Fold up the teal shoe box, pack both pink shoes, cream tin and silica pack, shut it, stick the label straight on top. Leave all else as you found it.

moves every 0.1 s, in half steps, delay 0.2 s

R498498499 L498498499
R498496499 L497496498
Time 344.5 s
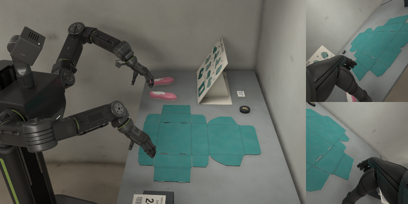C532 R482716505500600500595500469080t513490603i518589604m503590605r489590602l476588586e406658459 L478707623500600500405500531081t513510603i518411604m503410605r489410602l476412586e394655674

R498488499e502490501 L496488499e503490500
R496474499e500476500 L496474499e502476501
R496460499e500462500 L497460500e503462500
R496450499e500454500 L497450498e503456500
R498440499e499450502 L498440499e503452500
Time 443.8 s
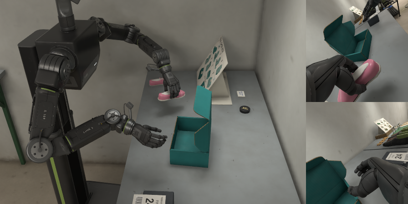C532 R501704514585540535538500408038t513514604i518565606m503565606r490565602l477567592e390694484 L513717611501600493446506584032t513486604i517442606m503441605r489438602l477441592e461668697

L525484385492456484500
L524498383492456484500
L524508380493456482500
L524516380493456482500
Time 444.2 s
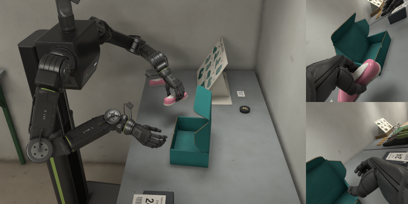C532 R501704514585540535538500408038t513514604i518565606m503565606r490565602l477567592e390694484 L518712592511599490426515565032t513486604i517442606m503441605r489438602l477442592e468681682

L525520378494456485500
L525524378494456485500e501540344
L524528377494454485500e496526341
L520528385495458484500e491512347
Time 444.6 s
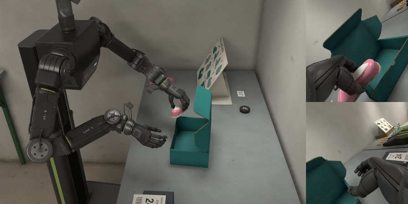C532 R501704514585540535538500408038t513514604i518565606m503565606r490565602l477567592e390694484 L523714570523597490413525542032t513486604i517442606m503441605r489438602l477442592e471693656

L511518420497472488500
L502508461
L499502492500496497500
hold
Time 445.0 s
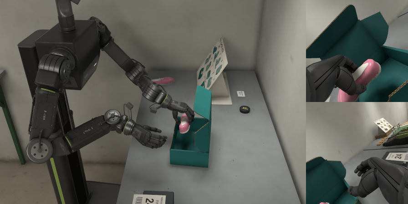C532 R501704513585540535538500408038t513514604i518565606m503565606r490565602l477567592e390694484 L528718550533594493408533519032t513486604i517442606m503441605r489438602l477442592e470697631

L499500504
hold
Lt499484497m501505498r500502499l500501500
L498498503
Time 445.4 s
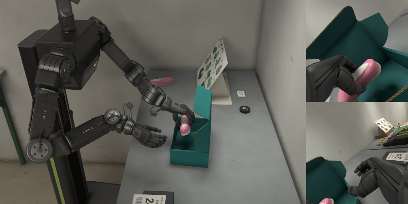C532 R501704514585540535538500408038t513514604i518565606m503565606r490565602l477567592e390694484 L528718549534594494408534517032t513486604i517442606m503441605r489438602l477442592e470697629

L498498506
hold
hold
hold
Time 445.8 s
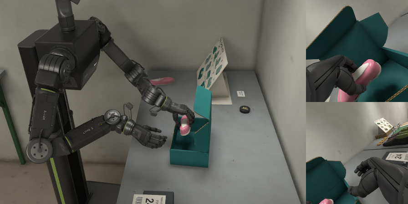C532 R501704514585540535538500408038t513514604i518565606m503565606r490565602l477567592e390694483 L528719549534594494408534517032t512486604i517442606m504441605r489438602l477442592e470697629

hold
L522518497501500508500
L546538492502500517500
L563554490503500522500
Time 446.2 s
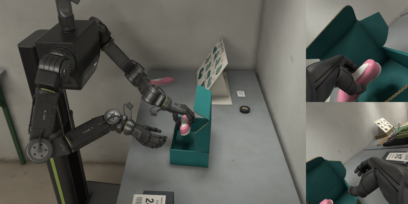C532 R501704514585540535538500408038t513514604i518565606m503565606r490565602l477567592e390694483 L528719549533594494408534517032t512486604i517442606m504441605r489438602l477442592e470697629

L561562489503500525500
L546570492505500524500e518468456
L528574496504500521500e521466463
L513566500502500514500e518472476
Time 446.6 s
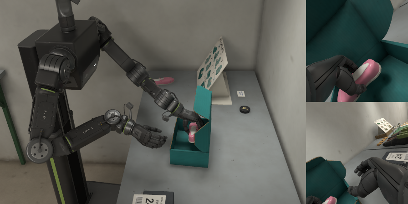C532 R501704514585540535538500408038t513514604i518565606m503565606r490565602l477567592e390694483 L539729547520598497404520518032t512486604i517442606m504441605r489438602l477442592e473693623

L505554504e515480487
L502536504e510488493
L499522504e506492495
L499510502e504494495
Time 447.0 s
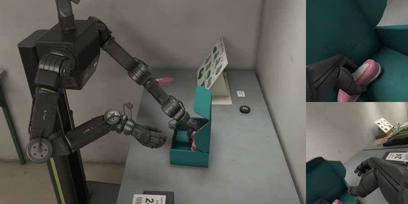C532 R501704514585540535538500408038t513514604i518565606m503565606r490565602l477567592e390694484 L541741547512599498402512518032t512486604i517442606m504441605r489438602l477442592e476688618

L498504503
hold
hold
hold
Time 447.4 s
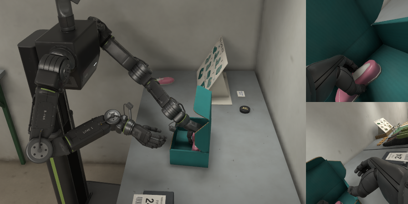C532 R501704514585540535538500408038t513514604i518565606m503565606r490565602l477567592e390694484 L541743547512599498402512518032t512486604i517442606m504441605r489438602l477441592e477687618

Lt500492499i500505499m500502499r500501500l500501500
L499498502t499500500i500501500m500501500r500501500l500500501e507494500
Lt500501500i500499500m500499500r500499500l500499500e509490502
L499494502t500502500i500498500m500498500r500498500l500498500
L498482503t500502500i500498500m500497500r500497500
L498464503t500502500i500497500m500497500r500497500l500496500
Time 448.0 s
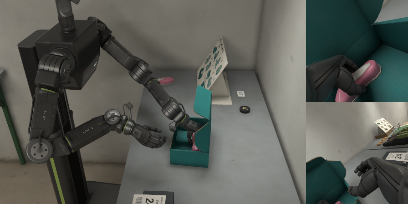C532 R501704514585540535538500408038t513514604i518565606m503565606r490565602l477567592e390694484 L541743547512599498402512518035t512488605i518441606m504440605r489438602l478441592e478686618

L492438504498500493500t500505500i500491500m500493500r500494500l499490500e516490525
L485420503497500485500t500502500r500496500e518492536
L467414507496500479500t501500500i500494499
L450418512495500476500m500498500
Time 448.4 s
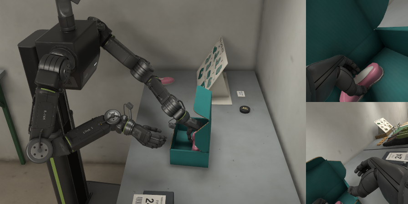C532 R501704514585540535538500408038t513514604i518565606m503565606r490565602l477567592e390694484 L541738547513599498403513518041t512490605i518437606m504436605r489434602l477436592e479685620

L435426516495500476500
L432434516495500476500t500499500
L451456511498500483500
L474478505
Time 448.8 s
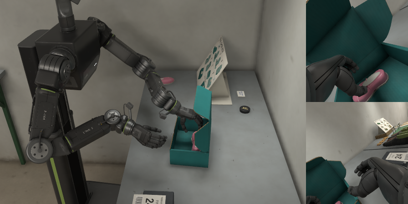C532 R501704514585540535538500408038t513514604i518565606m503565606r490565602l477567592e390694483 L534723548527596495405527518047t513491605i518431605m504432605r489431602l477430592e480686629

hold
hold
hold
R521498499 L488500546500508510500t500503500i500497500m500497500r500497500l500497500
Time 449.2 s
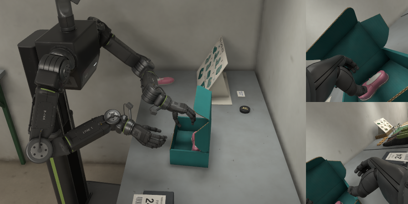C532 R501704514585540535538500408038t513514604i518565606m503565606r490565602l477567592e390694483 L528717549534594494408534517046t513490605i518431605m504432605r489431602l477430592e480688632

R545498494 L475500589503516520500t500508500i500492500m500491500r500491500l500492499
R563498493 L467500618503522525500t500510500i500491500m500490500r500490500l500491498
R563496493e556508505 L465502627504522528500
R542496494 L465502627504524528500
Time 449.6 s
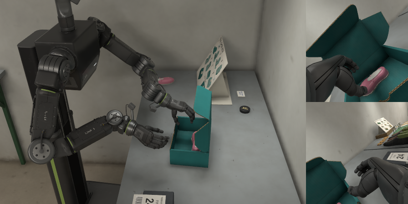C532 R505704513585540535538500408038t513514604i518565606m503565606r490565602l477567592e393695484 L526717556529596493407529521052t513493605i518428605m504429605r489428602l477426592e480688640

R518498496 L465502624504524528500t500501500
R503498500 L465502624505524526500
L467504626506524525500e469442625
L469506625506526525500
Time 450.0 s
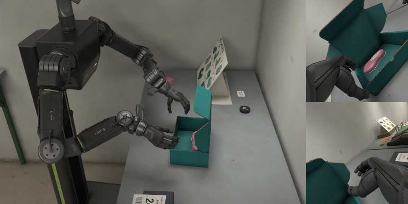C532 R513704512585540535538500408038t513514604i518565606m503565606r490565602l477567592e400696485 L520718578512599492407514535066t513500605i518422605m504421605r489421602l477420590e477685664

L474510626505526524500
L477510626504526521500
L477512626505526519500
L479512625508526516500
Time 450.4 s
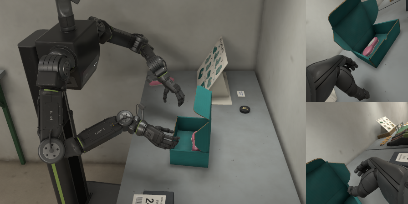C532 R514704512585540535538500408038t513514604i518565606m503565606r490565602l477567592e401696485 L514719600496600495413499550066t513500605i518422605m504421605r489421602l477420590e470674685

L481514627507526513500
L485518627508528509500
L488520627510528507500
L492522625509528504500
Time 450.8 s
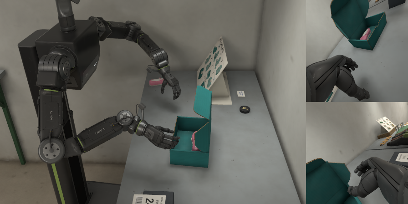C532 R513704512585540535538500408038t513514604i518565606m503565606r490565602l477567592e401696485 L511722622486599501423489563066t513500605i518422605m504421605r489421602l477420590e460662700

L493522624509528502500
L493524624510530497500
L492524622509530494500
L490524621506530492500
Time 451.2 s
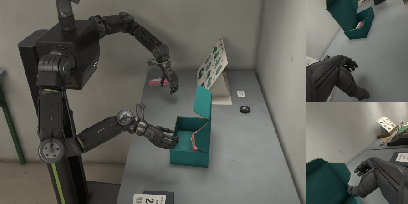C532 R514704512585540535538500408038t513514604i518565606m503565606r490565602l477567592e401696485 L509726645484598508435483575066t513500605i518422605m504421605r489421602l477420590e452653707

L487522619503530492500
L482518615499528492500
L478514607496528492500
L472508602490526493500
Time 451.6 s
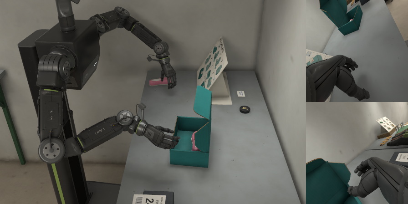C532 R514704512585540535538500408038t513514604i518565606m503565606r490565602l477567592e401696485 L508731667490598514450483585066t513500605i518422605m504421605r489421602l477420590e445647711

L466504597486526495500
L459500600482526494500
L456498597479524494500
L468496568484518495500
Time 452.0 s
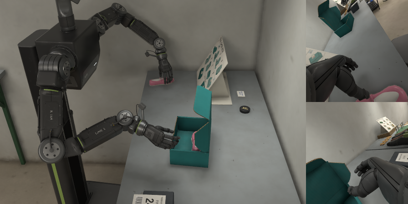C532 R514704512585540535538500408038t513514604i518565606m503565606r490565602l477567592e401696485 L504733686496599510464489592066t513500605i518422605m504421605r489421602l477420590e441642713

hold
L494498508
L497498498500500500500
hold
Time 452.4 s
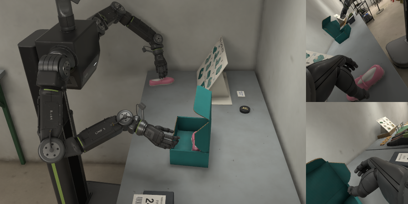C532 R513704512585540535538500408038t513514604i518565606m503565606r490565602l477567592e401696485 L498733699500600500474500597066t513500605i518422605m504421605r489421602l477420590e440641713

hold
L498534496501494498500t500498500i500504500m500503500r500504500l500502501
L499564494501488498500t500496500i500506500m500505500r500506500l500504502
L499566494t500496500i500506500m500505500
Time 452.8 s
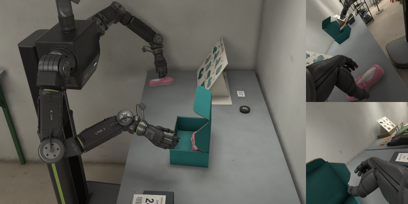C532 R514704512585540535538500408038t513514604i518565606m503565606r490565602l477567592e401696485 L498732699500600500474500597066t513500605i518422605m504421605r489421602l477420590e440641713

L498544496500494500500t500496500i500506500m500505500r500506500l500504501
L498520499t500496500i500506500m500505500r500505500l500506501
L497508498t500496500i500506500m500505500r500505500l500506500
Lt500496500i500505500m500505500r500500501l500505500
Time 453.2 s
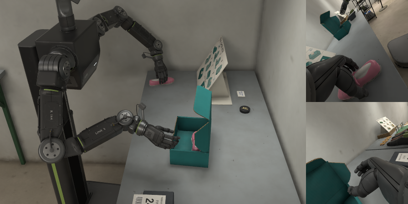C532 R514704512585540535538500408038t513514604i518565606m503565606r490565602l477567592e401696485 L499743699500600500469500595056t513496605i518428605m504426605r489427602l477425591e442647712

L498502499t500496500i500505500m500505500r500499500l500504500
Lt500496500i500505500m500505500l500505500
Lt500496500i500504500m500505500l500501500
Lt500495500i500504500m500505500l500499500
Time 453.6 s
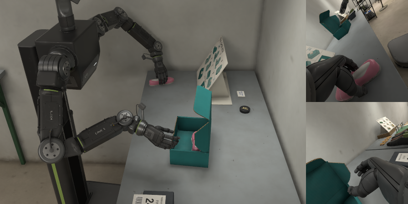C532 R513704512585540535538500408038t513514604i518565606m503565606r490565602l477567592e401696485 L498744698500600500469500595045t513492605i518435605m504432605r489429602l477431592e443648711

Li500504500m500505500
Lt500495500i500504500m500499500
Lt500501500i500504500
Lt500496500i500501500m500501500r500501500
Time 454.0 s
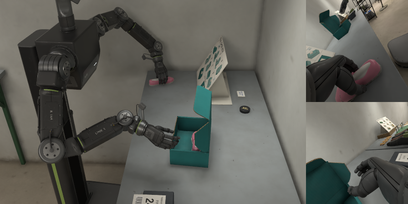C532 R514704512585540535538500408038t513514604i518565606m503565606r490565602l477567592e401696485 L499744698500600500469500595036t513487605i518440605m504438605r489428602l477431592e443648711

Lt501490498i500504499m500504499
Lt501484497i500506498m500506499r500502500
Li500507498r500502500
Lt501486497i500509498m500506499r500502500
Lr500502500
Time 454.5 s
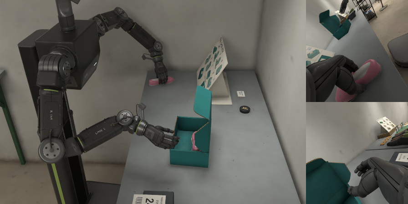C532 R514704512585540535538500408038t513514604i518565606m503565606r490565602l477567592e401696485 L499744698500600500469500595033t513485604i518441605m504438605r489429602l477431592e443649711

Lr500502500
L497498498
L497496498
Lr500502500
hold
L498498496
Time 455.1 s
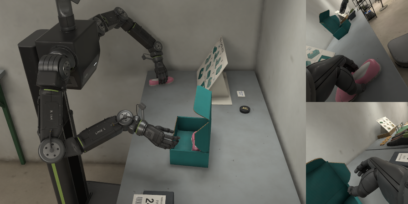C532 R514704512585540535538500408038t513514604i518565606m503565606r490565602l477567592e401696485 L499744698500600500469500595032t513484604i518441605m504438605r489432602l477431592e443648711

hold
Lt500486497r500502500
L502480484500498503500
L510448455500492510500
L518434421499486517500
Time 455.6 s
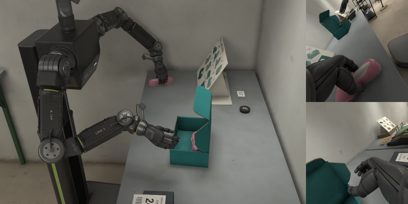C532 R514704512585540535538500408038t513514604i518565606m503565606r490565602l477567592e401696485 L499744698500600500469500595032t513484604i518441605m504438605r489434602l477431592e443648712

L521444390499480517500
L525464375498478516500
L525480368499476514500
L527484367497474513500
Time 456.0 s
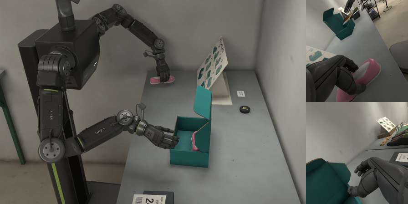C532 R514704512585540535538500408038t513514604i518565606m503565606r490565602l477567592e401696485 L501735686492600500462497593032t513485604i518441605m504439605r489434602l477431592e442644712

L527484367497472513500e538530484
L527480367496472512500
L524474367496472512500
L523466369496472509500
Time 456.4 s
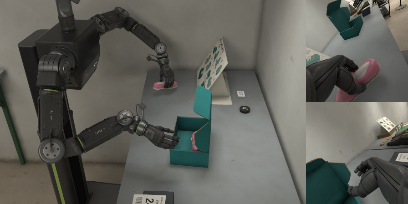C532 R514704512585540535538500408038t513514604i518565606m503565606r490565602l477567592e401696485 L506732663483599498449493586032t513485604i518441605m504439605r489434602l477431592e446649710

L522460373495470506500
L521452375495470504500
L519448376494468501500
L518448375495468496500
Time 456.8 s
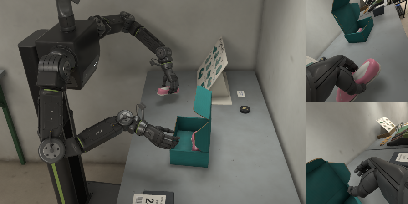C532 R514704512585540535538500408038t513514604i518565606m503565606r490565602l477567592e401696485 L510727639477597492436491576032t513484604i518441605m504439605r489434602l477431592e454654706

L518450375496468492500
L519458373497468488500
L520468369501468483500
L521478367502468481500
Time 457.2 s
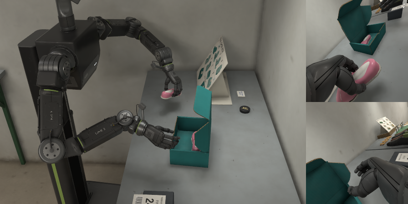C532 R514704512585540535538500408038t513514604i518565606m503565606r490565602l477567592e401696485 L514719617480597486422493563032t513484604i518441605m504439605r489434602l477431592e464660699

L521486365504468478500e568560386
L521496365506470479500
L521502365507472478500t499486497r501502500
L519510366508472476500
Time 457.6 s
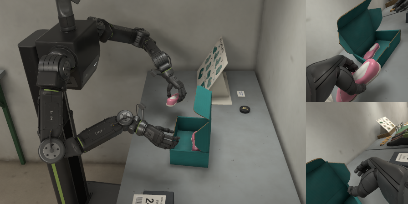C532 R514704512585540535538500408038t513514604i518565606m503565606r490565602l477567592e401696485 L518714593493599485411501546032t513485604i518441605m504439605r489434602l477431592e475670683

L521514367508472476500e533540342
L519516366510472477500e523528336
L519520366510472477500e531484332
L516516391507478480500e533454362
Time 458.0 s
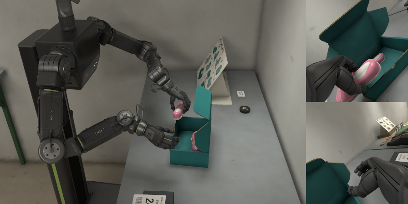C532 R514704512585540535538500408038t513514604i518565606m503565606r490565602l477567592e401696485 L523715569509599489406512530032t513485604i518441605m504439605r490435602l477431592e484679656

L509508439e525456418
Le512476469
L500500503
L500500507500500500500
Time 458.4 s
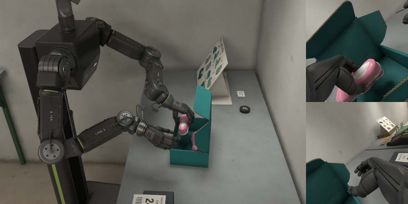C532 R514704511585540535538501408038t513514604i518565606m503565606r490565602l477567592e401696485 L527718549521598496404522518032t513485604i518441605m504439605r490435602l477431592e489675632

hold
L500518500502500507500
L501550498504500521500
L502582497504498531500
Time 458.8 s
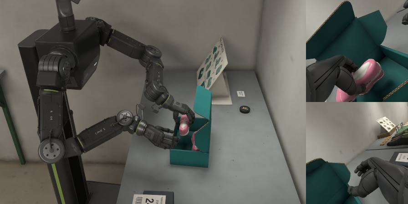C532 R513704512585540535538500408038t513514604i518565606m503565606r490565602l477567592e401696485 L527718549522597496404522518032t513485604i518441605m504439605r490435602l477431592e489674631

L503600500504498534500
L502596501505498526500
L500574503503500515500t501486498i499508498m500506498r499502500e485516476
L498550503
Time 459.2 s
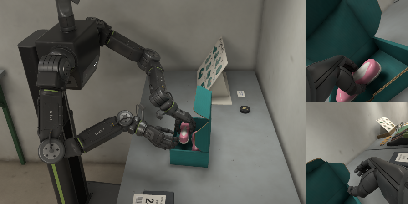C532 R513704511585540535538500408038t513514604i518565606m503565606r490565602l477567592e401696485 L527731548507600499402507517032t513485604i518441605m504439605r490435602l477431592e486677628

L499530504
L498518503
hold
R502500501
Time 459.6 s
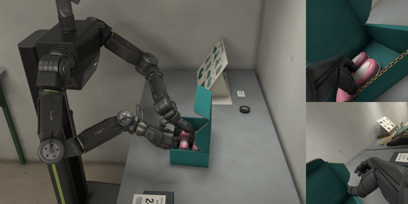C532 R513704511585540535538500408038t513514604i518565606m503565606r490565602l477567592e401696485 L527741548500600500402500517032t513485604i517442605m504440605r489436602l477431592e484680624

hold
Lt499484497m500504499
hold
Lt499492499i500504499m500502499
